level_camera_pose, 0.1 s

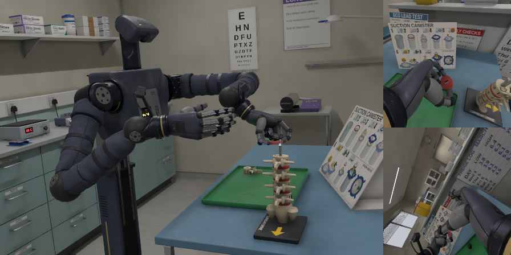R 58 138 1055, 83 -17 54, 56 9 -83, 96, tips 15 -12 123, 21 106 124, 4 106 125, -13 107 122, -28 104 102. L 248 285 1209, 14 82 -56, -97 1 -23, 26, tips 17 -19 107, 16 -74 108, 6 -45 62, -10 -43 56, -22 -42 51. Camera 492, -1 17 99, 100 7 0
R514535514583483554556509417096t500500500i500500500m500500500r500500500l500500500 L562571552514582444403501477026t500500500i500500500m500500500r500500500l500500500

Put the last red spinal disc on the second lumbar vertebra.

L562561548499587450400501504010t500493499i501509497l501501500
